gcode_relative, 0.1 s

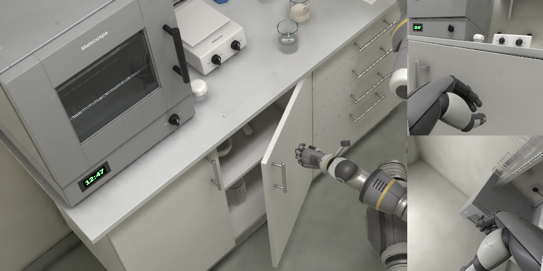R 372 -266 1478, 27 96 3, 96 -27 -9, 81, tips 13 -10 103, 18 89 104, 3 90 105, -11 90 102, -24 88 86. L 469 -127 768, 14 -80 -58, -97 -1 -22, 11, tips 13 -28 104, 18 -51 105, 3 -51 105, -10 -52 102, -23 -53 92. Camera 486 1172 2532, 15 -60 -78, -99 -7 -13

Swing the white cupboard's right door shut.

T2 G91 G1 X9.6 Y-7.7 Z-0.1 A0.4 B-0.5 C-0.5 S10.8
